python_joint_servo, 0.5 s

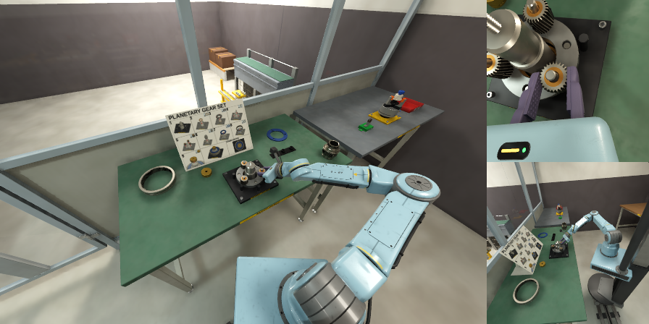R joints 57 82 82 129 66 -35 52, 551 97 78, 52 64 -57, 78 -63 0, 34. Torso joints 544. Base. Head 2 46. Camera 21 187 672, 70 2 -72, 3 -100 0
arm.servo_j([0.988, 1.423, 1.436, 2.246, 1.149, -0.609, 0.908])
arm.gripper.move(0.034)
torso.move(0.544)
base.move(0.000, 0.000, 0.000)
head.move(0.028, 0.801)

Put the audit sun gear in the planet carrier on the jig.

arm.servo_j([0.991, 1.410, 1.437, 2.244, 1.158, -0.598, 0.902])
arm.gripper.move(0.049)
